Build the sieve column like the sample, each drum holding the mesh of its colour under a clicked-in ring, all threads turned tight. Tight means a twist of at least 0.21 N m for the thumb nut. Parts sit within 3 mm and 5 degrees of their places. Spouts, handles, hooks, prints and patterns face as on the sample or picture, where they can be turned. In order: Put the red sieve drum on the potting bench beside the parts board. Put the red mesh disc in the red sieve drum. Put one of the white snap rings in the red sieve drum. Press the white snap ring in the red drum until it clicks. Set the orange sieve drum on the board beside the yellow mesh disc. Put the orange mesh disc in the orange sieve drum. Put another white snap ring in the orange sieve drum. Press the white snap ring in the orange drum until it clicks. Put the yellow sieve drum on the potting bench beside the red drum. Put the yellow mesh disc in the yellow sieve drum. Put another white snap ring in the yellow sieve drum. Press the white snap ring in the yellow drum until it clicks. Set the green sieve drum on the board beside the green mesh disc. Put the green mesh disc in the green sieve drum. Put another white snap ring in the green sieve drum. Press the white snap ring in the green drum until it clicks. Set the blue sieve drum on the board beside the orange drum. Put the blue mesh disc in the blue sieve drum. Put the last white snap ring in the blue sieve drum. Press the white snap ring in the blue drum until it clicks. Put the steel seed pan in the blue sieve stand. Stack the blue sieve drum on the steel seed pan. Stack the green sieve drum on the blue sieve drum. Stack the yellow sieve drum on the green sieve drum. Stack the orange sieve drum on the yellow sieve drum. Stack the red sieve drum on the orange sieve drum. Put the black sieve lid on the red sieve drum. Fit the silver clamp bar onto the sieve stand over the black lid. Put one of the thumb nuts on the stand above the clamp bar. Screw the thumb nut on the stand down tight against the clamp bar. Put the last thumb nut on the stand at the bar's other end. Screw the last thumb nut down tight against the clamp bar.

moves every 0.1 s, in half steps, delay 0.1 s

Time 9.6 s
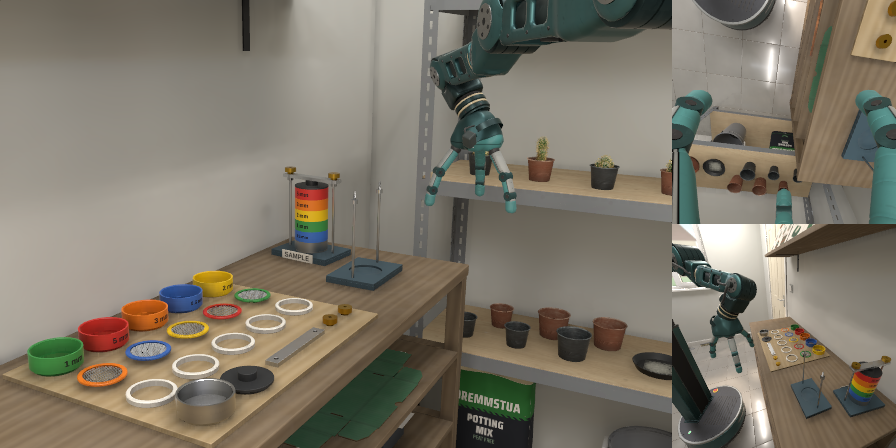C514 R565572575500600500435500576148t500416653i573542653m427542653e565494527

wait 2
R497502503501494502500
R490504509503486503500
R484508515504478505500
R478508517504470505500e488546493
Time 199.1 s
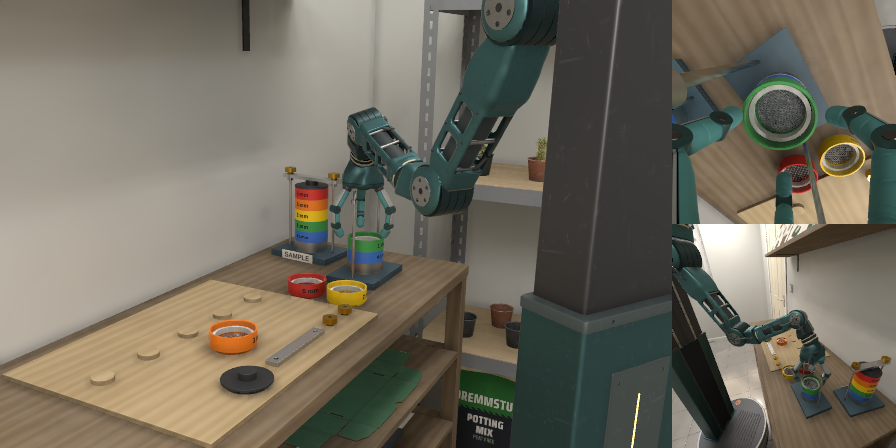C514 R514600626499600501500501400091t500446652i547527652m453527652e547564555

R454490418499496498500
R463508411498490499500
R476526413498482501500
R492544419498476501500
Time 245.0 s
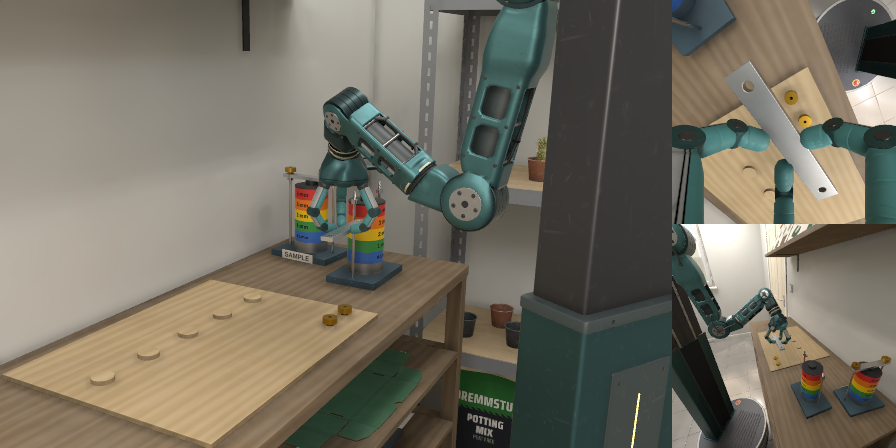C514 R505586573499600500503500400030t500477635i522513636m481511636e555561525

R530446585
R524456593
R519464597
R516474602
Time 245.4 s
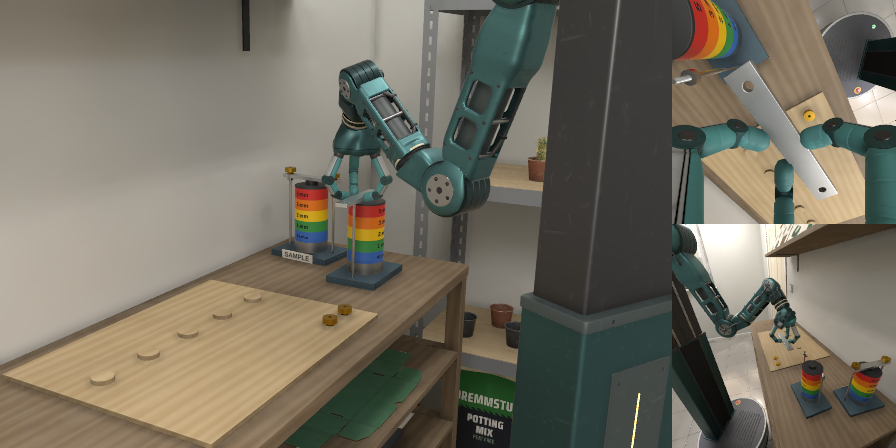C514 R511576592500600500503500400030t500477635i522513636m481511636e549559535

R511482605
R507490606
R504496603
R503500599
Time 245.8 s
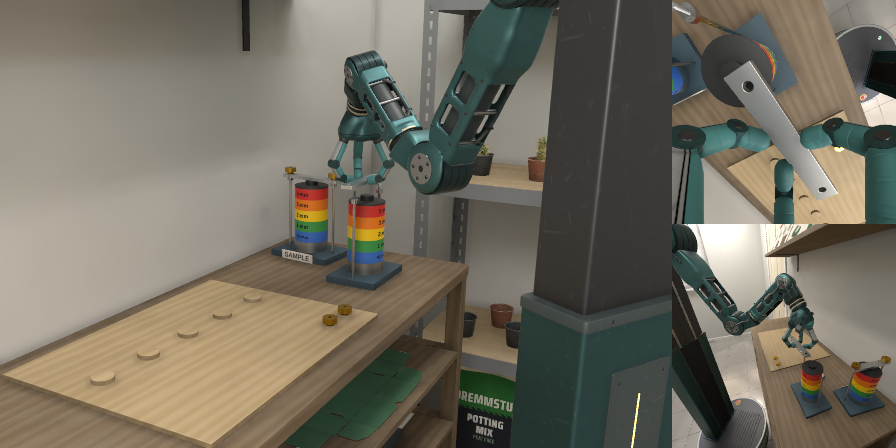C514 R513573614500600499503499400030t500477635i522513636m481511636e545553550

R501500592
R501498571
R500500548
R499500523
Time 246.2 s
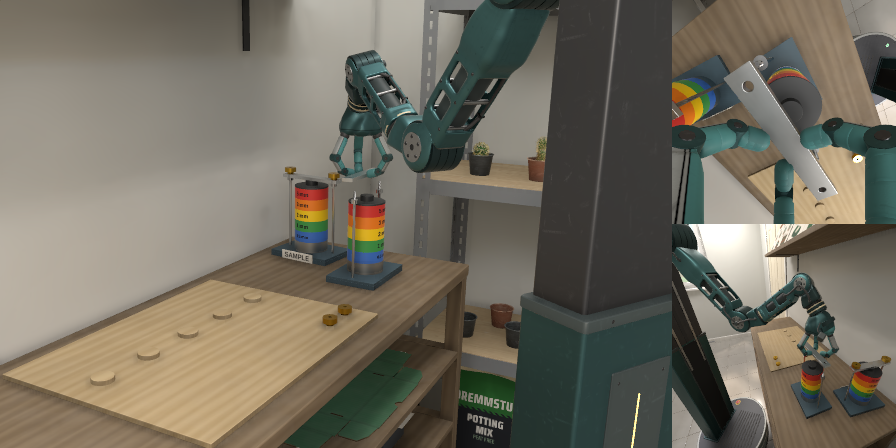C514 R514573631500600499503499400030t500477635i522513636m481511635e543546562

hold
hold
hold
hold
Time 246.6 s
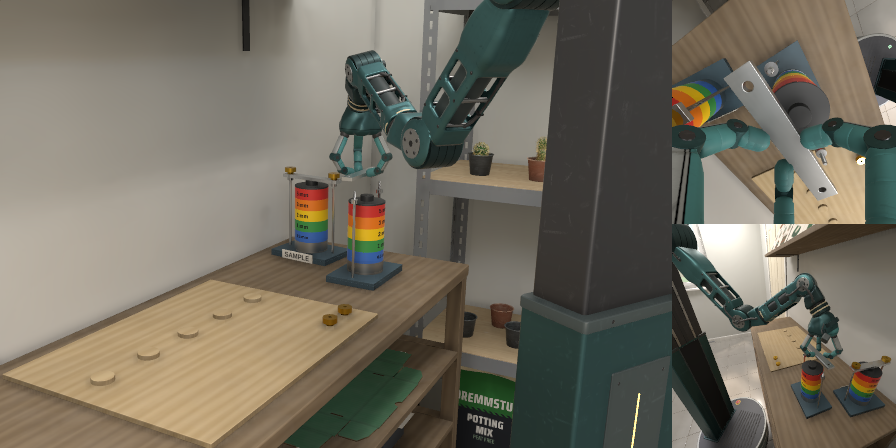C514 R514573633500600500503500400030t500477635i522513636m481511635e543544564

hold
R507506496
R514514492501502502500
R516518491501504502500
R513518494
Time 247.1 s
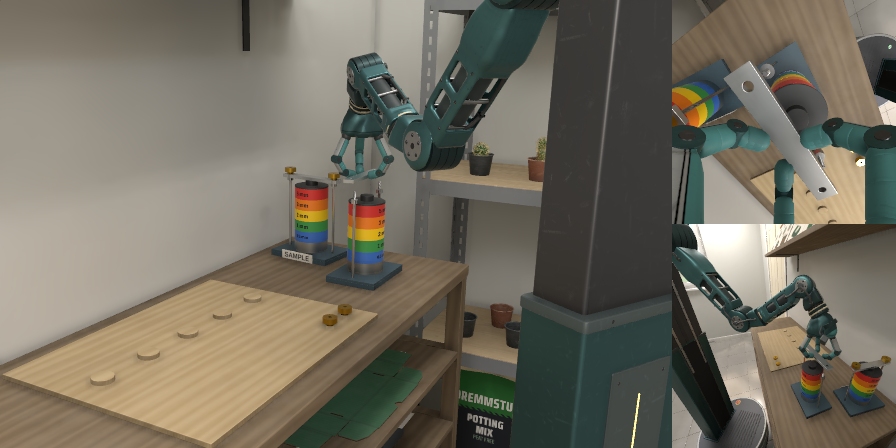C514 R515574632499600500503500400030t500477635i522513636m481511635e544546562

R507516496
R502514499
R500514500
R500514500
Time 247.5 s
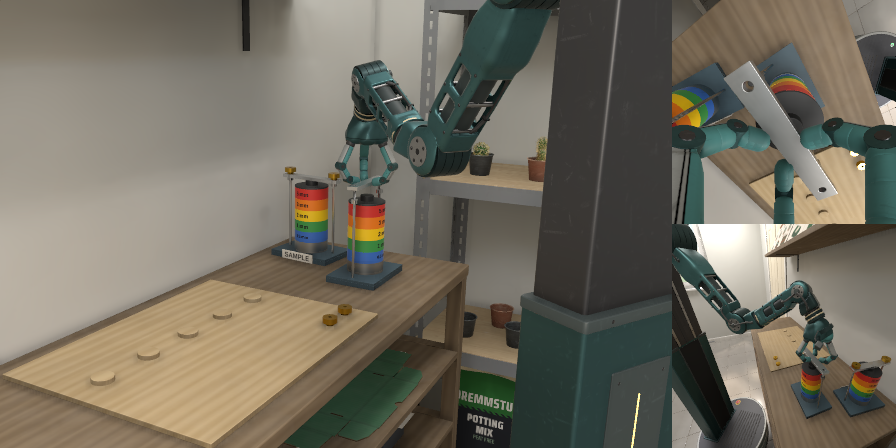C514 R517578632499600500502500400030t500477635i522513636m482511635e545547560

hold
hold
hold
R500506500
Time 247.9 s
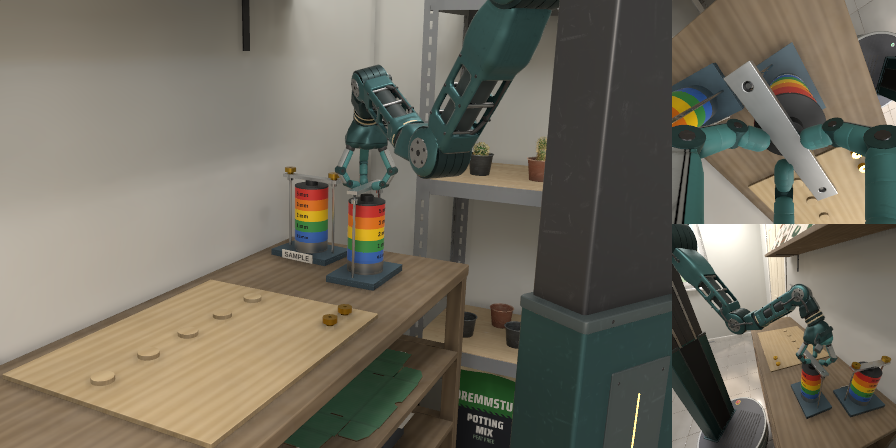C514 R517580632499600500502500400030t500477635i522513636m482511635e546548560

R500512500
R500516500
R500514500
R500510500
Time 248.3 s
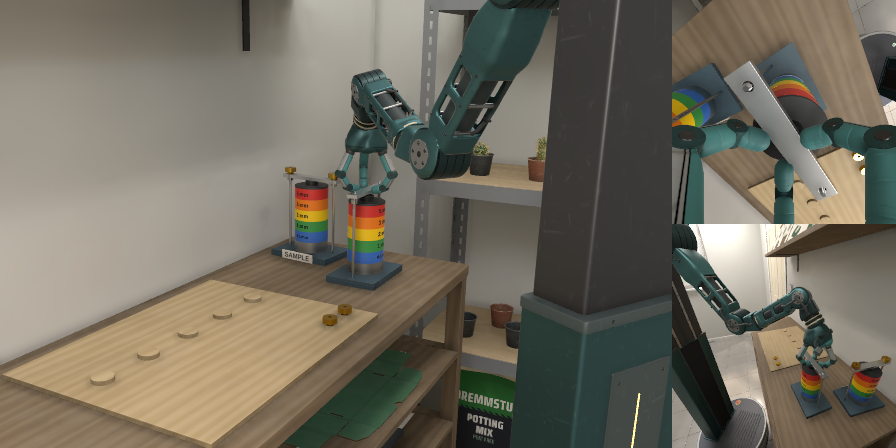C514 R517582632499600500502500400030t500477635i522513636m482511635e546548559

hold
hold
Rt500501499i493496496m503498497
Rt500498500i497498498m499501499
Rt500494502i502501500m494503501
